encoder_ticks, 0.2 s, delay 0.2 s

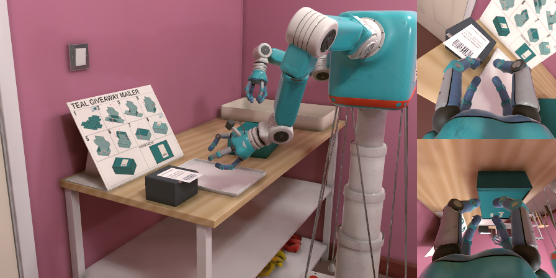R joints 46 30 -30 85 70 -93 -97, 499 -141 172, -4 43 -90, -76 57 30, 34, tips 0 -23 123, 24 0 123, 0 24 123, -24 0 123. L joints 40 98 -105 120 -49 -51 -44, 360 526 127, 87 11 -48, 49 -11 86, 36, tips 0 25 123, 25 0 123, 0 -25 123, -25 0 123. Torso joints 540. Base. Camera -198 1663 535, 44 -86 -27, -89 -45 0
2573,2387,1703,3012,2849,986,942,34,0,-23,123,24,0,123,0,24,123,-24,0,123,2498,3160,857,3415,1487,1472,1553,36,0,25,123,25,0,123,0,-25,123,-25,0,123,540,0,0,2048

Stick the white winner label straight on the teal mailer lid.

2572,2387,1702,3011,2849,987,940,34,0,-23,124,24,0,123,0,25,123,-24,0,123,2466,3095,803,3276,1299,1364,1575,36,0,25,123,25,0,124,0,-25,124,-24,0,124,541,0,0,2048
